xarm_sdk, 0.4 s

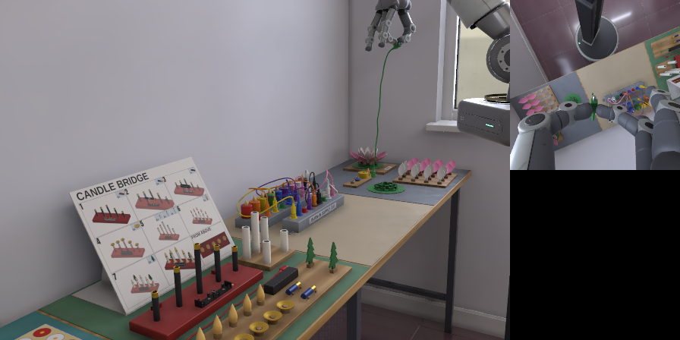R 158 -506 560, -3 18 -98, 91 41 5, 5, tips 0 -16 158, 30 95 176, 0 11 160, -30 94 176. Base. Camera 798 1182 570, -9 -97 -23, -99 10 -4
arm.set_servo_cartesian([157.5, -506.4, 559.6, 177.3, -10.3, 115.0])
arm.set_gripper_position(26)
arm.move_thumb(0.0, -16.4, 158.0)
arm.move_index(30.3, 95.2, 176.3)
arm.move_middle(0.0, 11.5, 160.1)
arm.move_ring(-30.3, 94.2, 176.3)
base.move(0.0, 0.0, 0.0)

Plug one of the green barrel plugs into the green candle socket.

arm.set_servo_cartesian([129.9, -535.4, 511.6, 177.5, -9.5, 111.7])
arm.set_gripper_position(0)
arm.move_thumb(0.0, -11.5, 155.0)
arm.move_middle(0.0, 4.0, 156.0)
arm.move_ring(-30.3, 94.1, 176.3)
